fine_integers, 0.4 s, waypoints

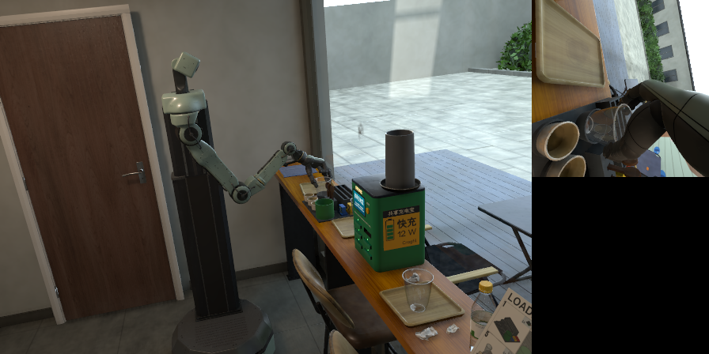R 34 652 114, 45 28 -85, -51 86 1, 75, tips 20 5 148, 31 99 150, 8 100 150, -14 51 69. Base. Camera 2159 26 881, -94 14 -31, 18 98 -11
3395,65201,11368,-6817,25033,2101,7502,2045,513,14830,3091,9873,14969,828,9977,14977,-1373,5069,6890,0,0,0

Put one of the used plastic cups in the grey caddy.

3402,65209,11384,-6820,25031,2102,7795,2045,413,14830,3091,9973,14969,828,10077,14977,-1374,5060,6887,-4,0,-1
